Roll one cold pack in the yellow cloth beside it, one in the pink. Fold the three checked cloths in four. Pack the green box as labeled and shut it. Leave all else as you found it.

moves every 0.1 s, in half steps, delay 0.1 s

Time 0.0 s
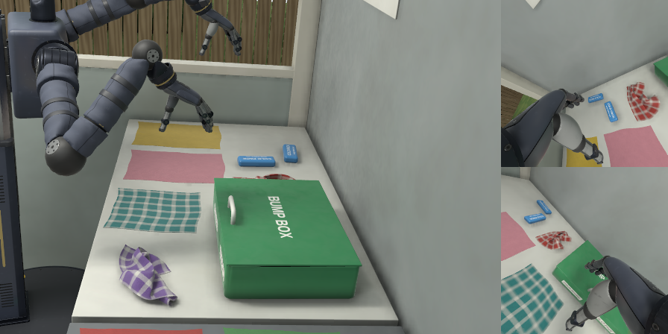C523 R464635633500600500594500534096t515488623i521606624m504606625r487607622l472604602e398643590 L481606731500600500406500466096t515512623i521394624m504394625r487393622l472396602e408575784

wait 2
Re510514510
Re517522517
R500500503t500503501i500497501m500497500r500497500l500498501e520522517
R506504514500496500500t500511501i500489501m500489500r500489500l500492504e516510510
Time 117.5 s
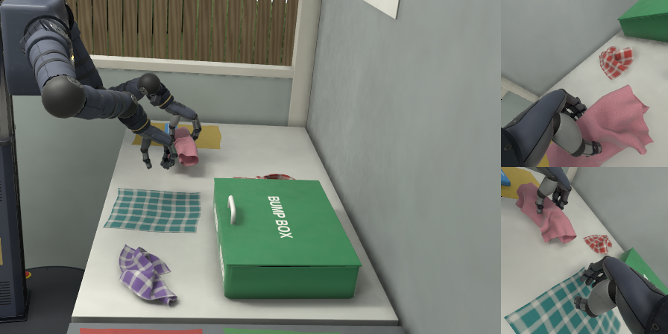C523 R442678669500600500587500549029t515525624i521569626m504569625r487569621l473571609e401604583 L460682736516599502402516489049t518500624i520436626m504438626r487439623l472425609e374668784

L575484535503502475500
L572486532501504473500l500501500
L566490530501504473500
L559496525501502473500
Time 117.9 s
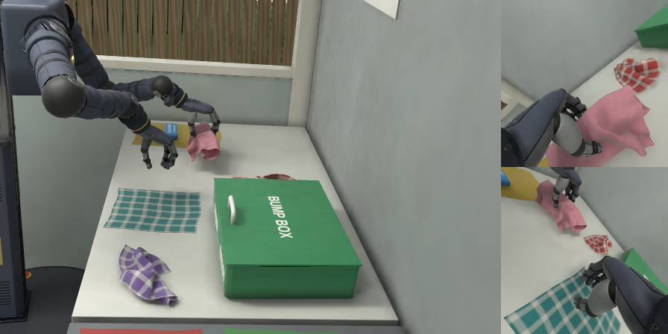C523 R442678669500600500587500549029t515525624i521569626m504569625r487569621l473571609e401604583 L477678743534594503406534492048t518500624i520436626m504438626r487440623l472425609e378664790

L554500520503500472500l500501500
L551500517503500472500e503500497
L550502516503500472500e503500494
L550502518503500472500l501501500e503502486
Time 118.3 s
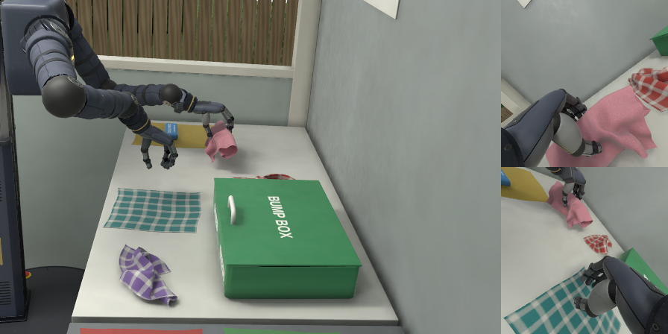C523 R442678669500600500587500549029t515525624i521569626m504569625r487569621l473571609e401604583 L490678748552585504415552493048t518500624i520436626m504438626r487440623l472426609e379664790

L548502517500500472500e503506477
L547504516500500472500e504508470
L545504514503498472500l500501500e506508460
L544506513503498472500e510504456
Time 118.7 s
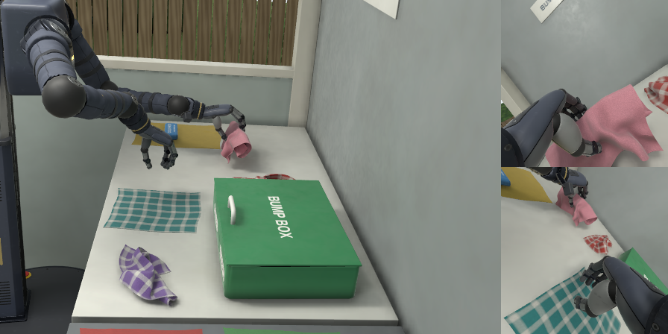C523 R442678669500600500587500549029t515525624i521569626m504569625r487569621l473571609e401604583 L501678752568573505427569494048t518500624i520436626m504438626r487440623l472427609e380665786

L541510510501500473500e518496467
L540512508501500476500l500501500e531484486
L535508507503500477500
L527504504501500482500
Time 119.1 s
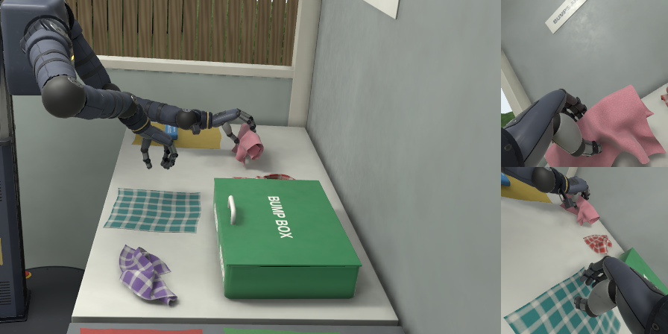C523 R442678669500600500587500549029t515525624i521569626m504569625r487569621l473571609e401604583 L511680754581559507442581495048t518500624i520436626m504438626r487440623l472428609e384664780

L517502503501500487500l501501500
L510498501
L503498500500500497500
Ll500501500
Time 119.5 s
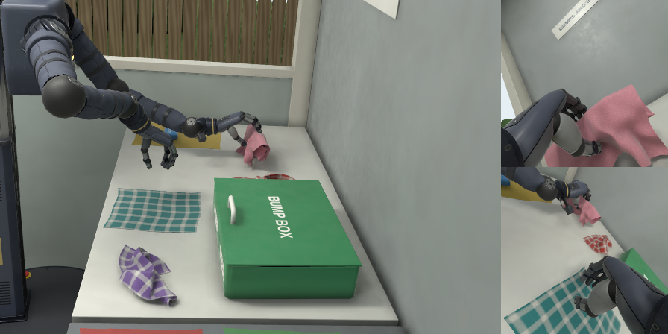C523 R442678669500600500587500549029t515525624i521569626m504569625r487569621l473571609e401604583 L516681754586550507450586496048t518500624i520436626m504438626r487440623l472429609e390660780

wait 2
Ll500501500
hold
L497500500l500501500
L496502501l501501500
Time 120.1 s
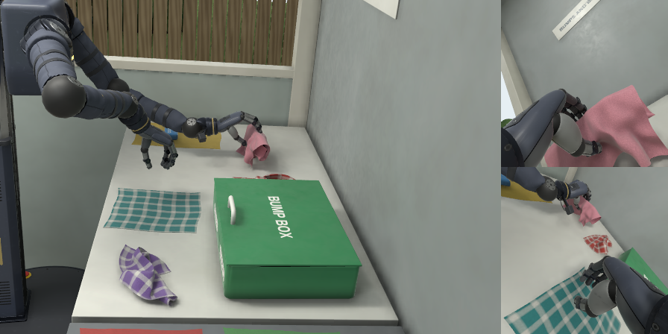C523 R442678669500600500587500549029t515525624i521569626m504569625r487569621l473571609e401604583 L516680754586550507450587496048t518500624i520436626m504438626r487440623l472430609e390660780

L493506501
L490508499l500501500
L489510497
L487510499l500501500
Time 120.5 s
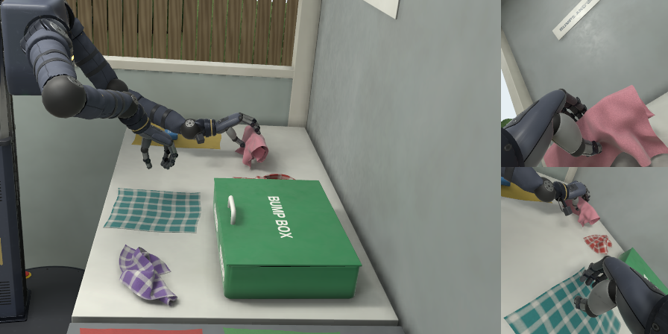C523 R442678669500600500587500549029t515525624i521569626m504569625r487569621l473571609e401604583 L514682754586550507450587496048t518500624i520436626m504438626r487440623l472431609e389660780

L486510500l500502500
L486512500
L484510499
L484510499l501502500
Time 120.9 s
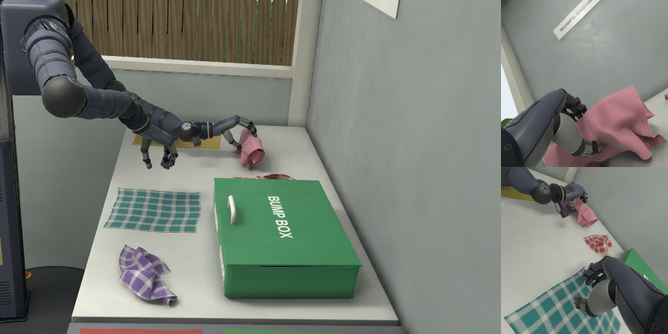C523 R442678669500600500587500549029t515525624i521569626m504569625r487569621l473571609e401604583 L511685754586550507450587496048t518500624i520436626m504438626r487440623l472433609e387661781

L484510499
L483510500500500503500
L484508499l500501500
L487508499l500501500
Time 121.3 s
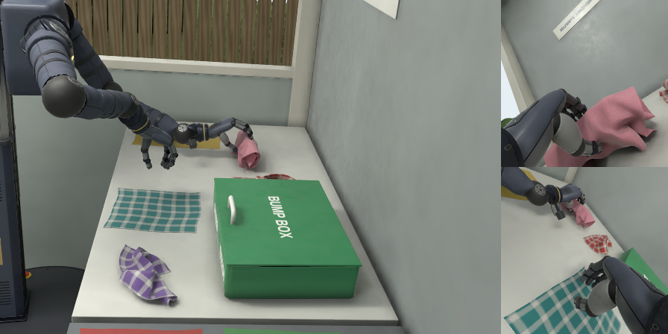C523 R442678669500600500587500549029t515525624i521569626m504569625r487569621l473571609e401604583 L508687754586551507449586496048t518500624i520436626m504438626r487440623l473435609e384663782

L487508499499500507500
L490506499499500516500l500501500
L493502499499500521500l500501500
L494502500497500523500
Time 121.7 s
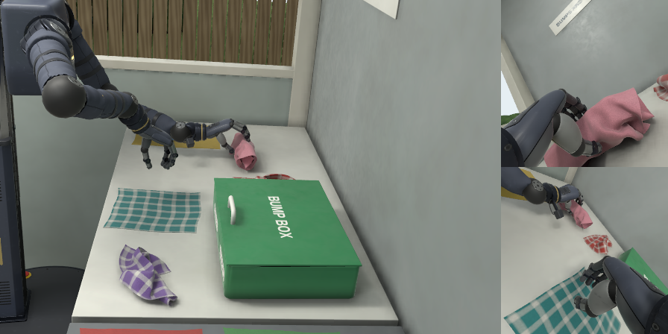C523 R442678669500600500587500549029t515525624i521569626m504569625r487569621l473571609e401604583 L506689754582557507443582495048t518500624i520436626m504438626r487440623l473436609e381665781

L496500501497500523500l500501500e494504500
L496502501499500524500l500501500
L497502500499500524500
L499504499499500524500l500502500
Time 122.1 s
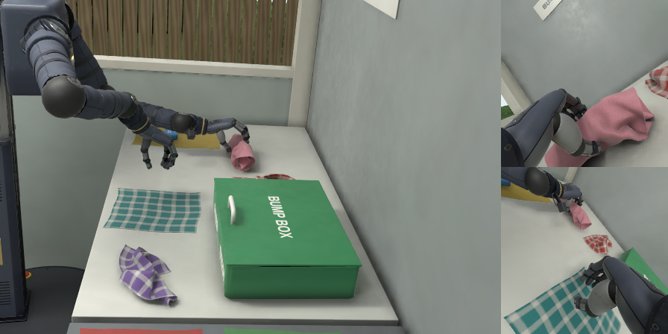C523 R442678669500600500587500549029t515525624i521569626m504569625r487569621l473571609e401604583 L505690754570571506429571494048t518500624i520436626m504438626r487440623l473437609e379666781

L500502500500500525500
L501504501499502527500
L501506499497502525500l500501500
L501504499497500525500l500501500
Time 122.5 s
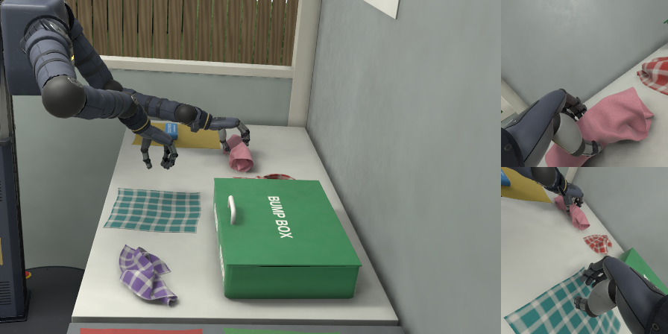C523 R442678669500600500587500549029t515525624i521569626m504569625r487569621l473571609e401604583 L504692754556583505418556493048t518500624i520436626m504438626r487440623l473439609e384663785

L503504500497500525500e533474516
L503504500499500524500l500502500
L501506501499500524500
L503506500497500525500
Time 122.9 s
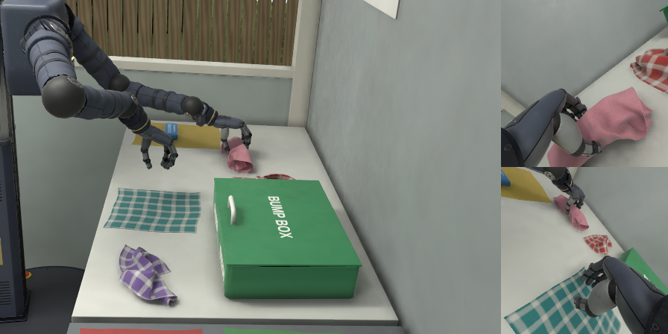C523 R442678669500600500587500549029t515525624i521569626m504569625r487569621l473571609e401604583 L504693754540591503409540493048t518500624i520436626m504438626r487440623l472440609e390658788

L503504500497500525500l500502500
L503506500499500524500
L503508500499500524500
L504506501497500525500l500502500
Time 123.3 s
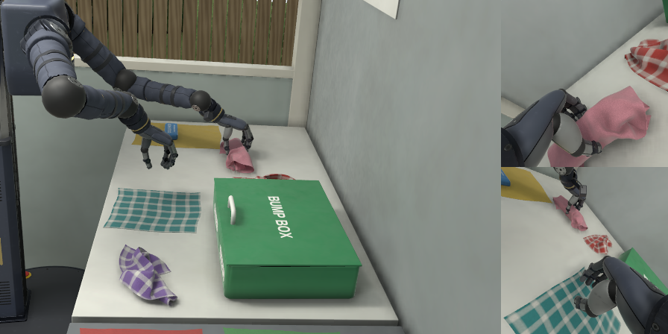C523 R442678669500600500587500549029t515525624i521569626m504569625r487569621l473571609e401604583 L504695754523597502403523492047t518500624i520436626m504438626r487440623l472442609e396653787

L504506501497500525500
L504506501499500524500
L504506499499500524500
L506506500500500523500
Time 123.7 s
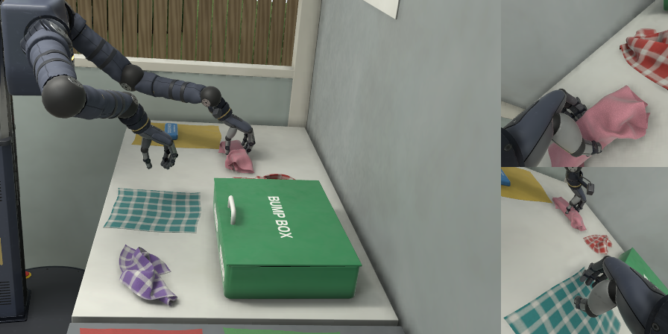C523 R442678669500600500587500549029t515525624i521569626m504569625r487569621l473571609e401604583 L504697754505600500400505492047t518500624i520436626m504438626r487440623l472444609e403647784

L506504500499500518500l500499500
L503502500499500513500
L500502500499500507500i500514496
L500500500500500503500
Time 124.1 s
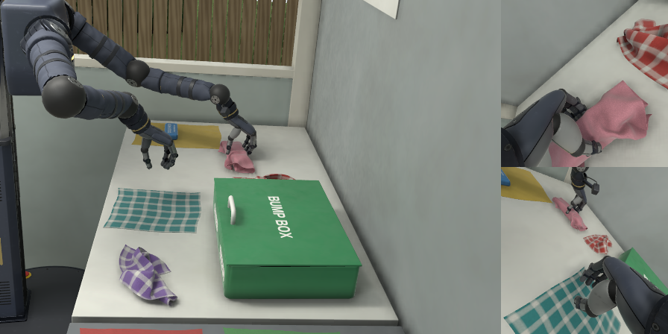C523 R442678669500600500587500549029t515525624i521569626m504569625r487569621l473571609e401604583 L505698754492600499401492492047t518500624i520436626m504438626r487440623l472443609e408641780

Ll501501500
hold
Lt499473499
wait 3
L499500501
L499502501
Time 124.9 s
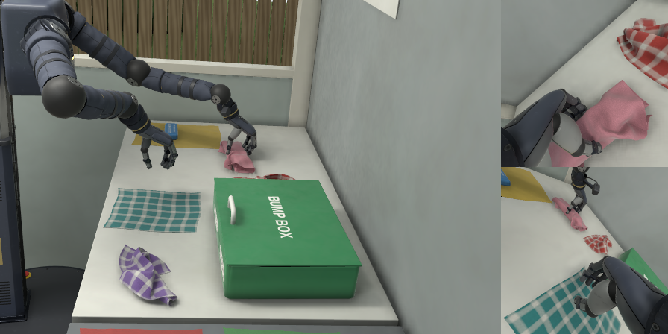C523 R442678669500600500587500549029t515525624i521569626m504569625r487569621l473571609e401604583 L505698754492600499401492492047t518500624i520436626m504438626r487440623l473444609e409641779

L500504500
hold
L500500500
hold
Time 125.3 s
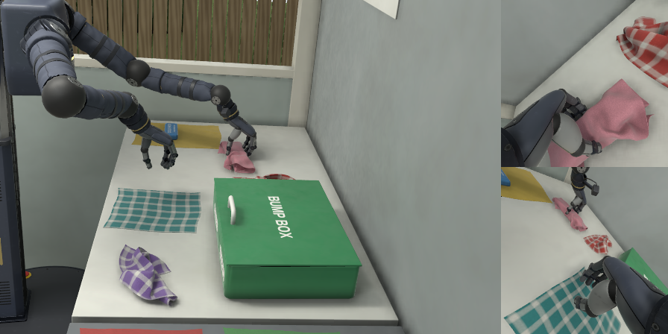C523 R442678669500600500587500549029t515525624i521569626m504569625r487569621l473571609e401604583 L505699754492600499401492492047t518500624i520436626m504438626r487440623l473444609e409641779

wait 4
L497500500t498475499i500511497m500505497r501502499l499497501
Lt498485500i501495500m500491500r500488501l497485502
L497500500t497496500i501477500m500475500r500478500l498470501
L497500500t498501500i500476500m500471499r500474499l499470499
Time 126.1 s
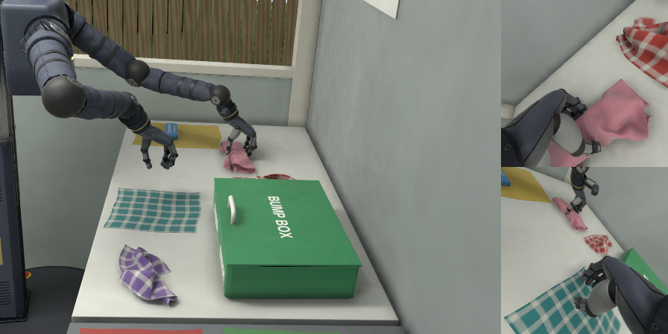C523 R442678669500600500587500549029t515525624i521569626m504569625r487569621l473571609e401604583 L505699754492600499401492492049t517497624i521432626m504433626r487433624l471436611e409641779

L497502500t498505500i500475498m500476498r501481499l502479497
L497500500i500488499m500489499r500486498l502488496
L497500500t500502500i500496499m500498500r500493499
L496498499
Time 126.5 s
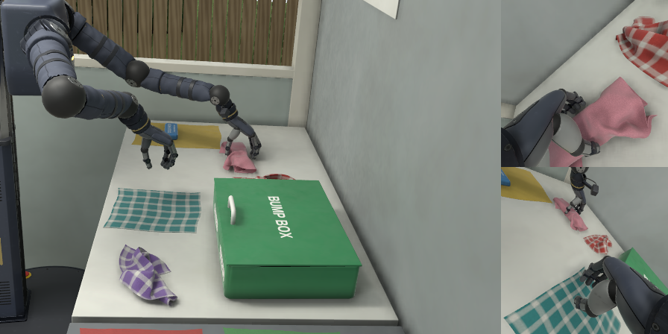C523 R442678669500600500587500549029t515525624i521569626m504569625r487569621l473571609e401604583 L504699754492600499401492492079t515499624i521406625m504406625r487409622l472407608e408642779

L497498500
hold
hold
Lt500499500
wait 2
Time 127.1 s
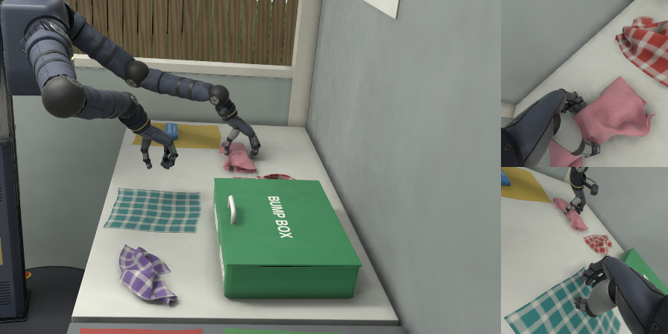C523 R442678669500600500587500549029t515525624i521569626m504569625r487569621l473571609e401604583 L504699754492600499401492492077t515500624i521407625m504407625r487407622l472405607e408642780

L499492499
L499484499500500497500
L499474501500500494500
L496466501500500494500e494500523
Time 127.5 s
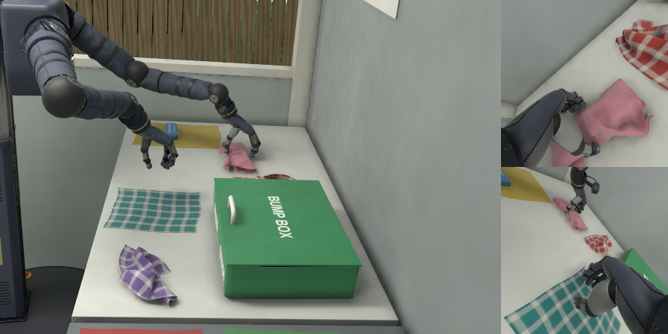C523 R442678669500600500587500549029t515525624i521569626m504569625r487569621l473571609e401604583 L504697753493600499401493492077t515499624i521407625m504407625r487407622l472405607e407642780

L494462500500500494500
L494464500501500493500
L492470503501500493500
L487472501500500494500
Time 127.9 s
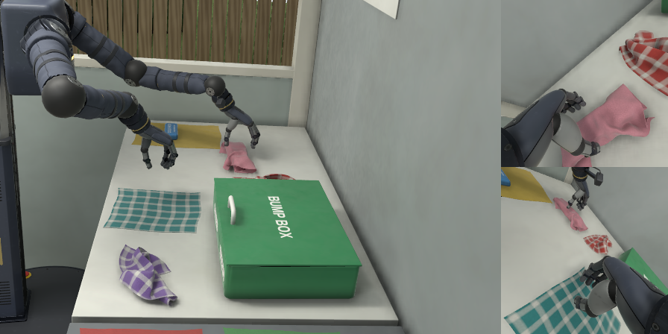C523 R442678669500600500587500549029t515525624i521569626m504569625r487569621l473571609e401604583 L503689754498600500400498492077t515499624i521407625m504407625r487407622l472405607e406643785

L480476506
L470478510
L455482517
L442484521
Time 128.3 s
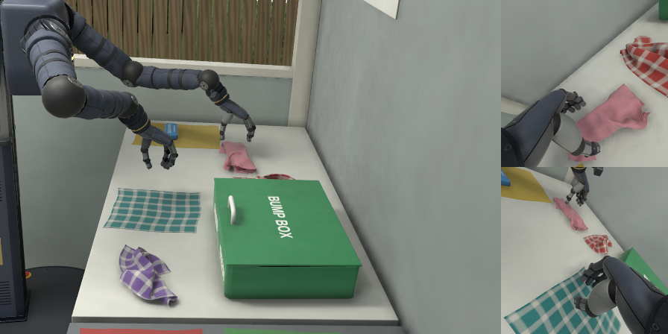C523 R442678669500600500587500549029t515525624i521569626m504569625r487569621l473571609e401604583 L498684755500600500400500492077t515499624i521407625m504407625r487407622l472405607e403645790

L429484528
L419486530
L415492531e441518559
L418494531
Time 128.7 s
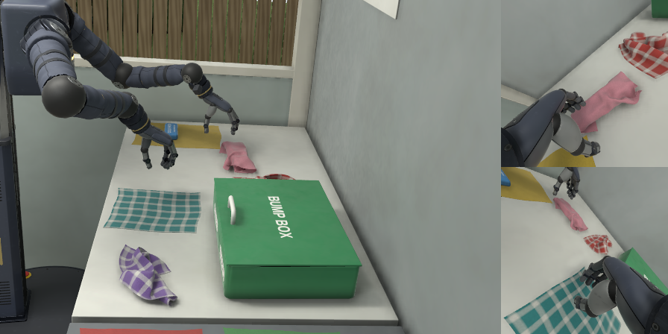C523 R442678669500600500587500549029t515525624i521569626m504569625r487569621l473571609e401604583 L482681761501600500400501492077t515499624i521407625m504407625r487407622l472405607e392650800

L432496526
L451498518
L475502509
hold
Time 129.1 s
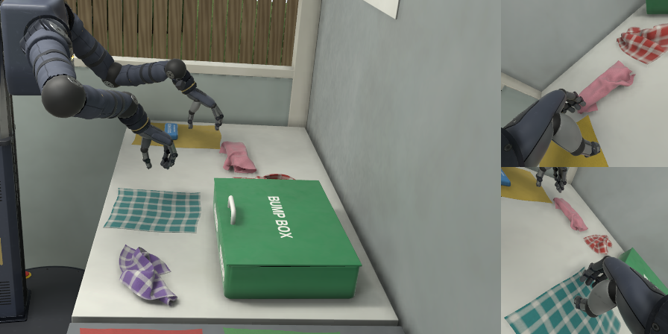C523 R442678669500600500587500549029t515525624i521569626m504569625r487569621l473571609e401604583 L469680766501600500400501492077t515499624i521407625m504407625r487407622l472405607e382653809

L500500500
hold
hold
L500500500
Le499506493
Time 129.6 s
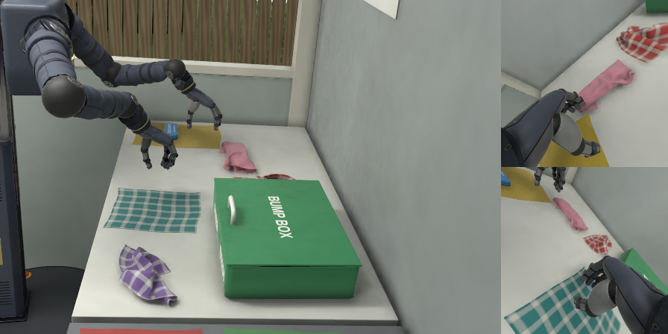C523 R442678669500600500587500549029t515525624i521569626m504569625r487569621l473571609e401604583 L469681766500600500400500492077t515499624i521407625m504407625r487407622l472405607e381653810

Le494518480
Le490526470
hold
Le496508487
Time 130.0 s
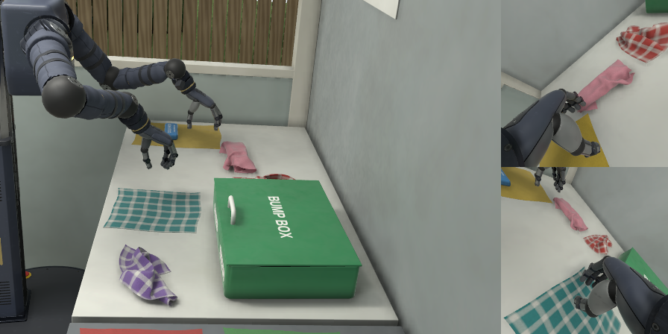C523 R442678669500600500587500549029t515525624i521569626m504569625r487569621l473571609e401604583 L469681766500600500400500492077t515499624i521407625m504407625r487407622l472405607e380656806

hold
hold
hold
R500500500500496500500 L486500506
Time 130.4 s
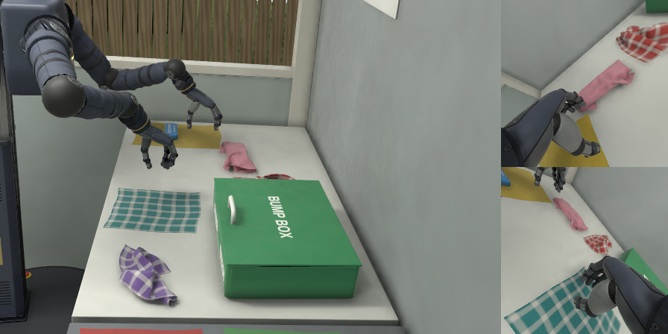C523 R442678669500600500587500549029t515525624i521569626m504569625r487569621l473571609e401604583 L469681766500600500400500492077t515499624i521407625m504407625r487407622l472405607e379657805

R500500497500490500500 L472502511
R499498496500484500500 L456506521
R497498494500480500500 L443508526
R496500493501476499500 L438512528
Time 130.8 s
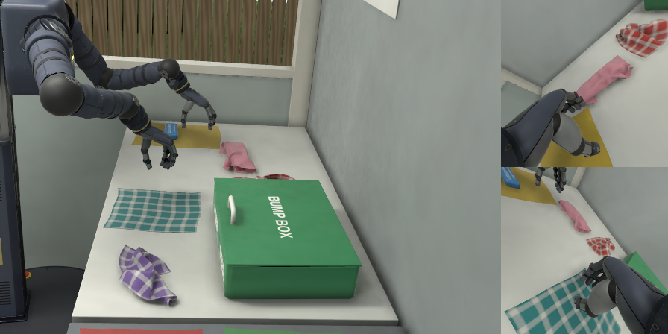C523 R442678669499600500582500557029t515525624i521569626m504569625r487569621l473571609e399603582 L462681769500600500400500492077t515499624i521407625m504407625r487407622l472405607e374658808

R496500493501474499500 L439516527
R497500492500474500500 L445518524
R499500493499474501500 L453520518
R497500494500474500500 L462522516
